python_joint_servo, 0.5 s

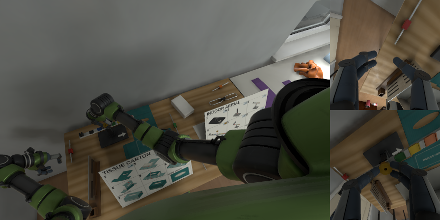R joints -36 26 74 21 -66 146, 546 163 934, -1 -1 -100, -39 -92 1, 21, tips 0 -20 145, 12 19 146, -12 18 146. L joints 43 10 89 40 -110 81, 437 458 891, 0 0 -100, 38 -92 0, 36, tips 0 27 145, 12 -26 146, -12 -26 146. Torso joints 719. Base. Camera 96 -22 1708, 47 -18 -87, -36 -93 0
right.servo_j([-0.630, 0.451, 1.284, 0.367, -1.143, 2.555])
right.gripper.move(0.021)
right.move_thumb(0.000, -0.020, 0.145)
right.move_index(0.012, 0.019, 0.146)
right.move_middle(-0.012, 0.018, 0.146)
left.servo_j([0.744, 0.173, 1.559, 0.698, -1.919, 1.406])
left.gripper.move(0.036)
left.move_thumb(0.000, 0.027, 0.145)
left.move_index(0.012, -0.026, 0.146)
left.move_middle(-0.012, -0.026, 0.146)
torso.move(0.719)
base.move(0.000, 0.000, 0.000)

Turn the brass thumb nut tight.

right.servo_j([-0.616, 0.470, 1.261, 0.463, -1.203, 2.385])
right.gripper.move(0.029)
right.move_thumb(0.000, -0.023, 0.145)
right.move_index(0.012, 0.022, 0.146)
right.move_middle(-0.012, 0.021, 0.146)
left.servo_j([0.743, 0.174, 1.558, 0.698, -1.918, 1.407])
